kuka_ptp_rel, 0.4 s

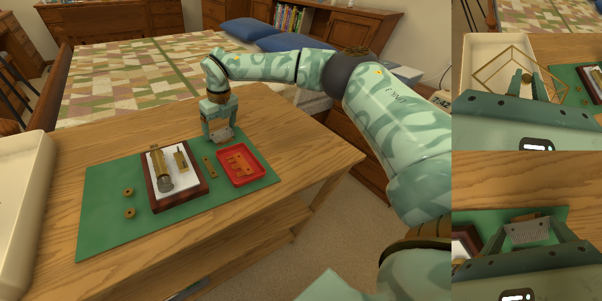R joints 110 39 -102 74 -114 98 2, 628 -274 835, 0 0 -100, 5 -100 0, 89. L joints 64 71 -32 114 -122 66 -8, 608 324 993, 74 -36 -57, -44 -90 0, 21. Torso joints 192. Base. Head -31 45. Camera 205 -42 1226, 60 -37 -71, -52 -86 0

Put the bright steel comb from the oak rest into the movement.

R: PTP_REL {A1 3.73, A2 -0.28, A3 0.46, A4 1.76, A5 -0.08, A6 4.43, A7 5.08}
R: GRIP(80.3)
L: PTP_REL {A1 -0.06, A2 0.03, A3 0.02, A4 -0.02, A5 0.06, A6 -0.06, A7 -0.02}
L: GRIP(0.1)
